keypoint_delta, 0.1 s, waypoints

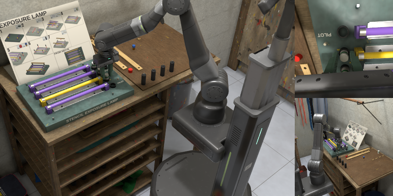R -137 1067 1387, 0 100 0, -78 0 -63, 29. Base. Camera 1135, 3 65 76, 100 -5 0

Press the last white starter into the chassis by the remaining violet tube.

R499479505500501501500501500 B500500501
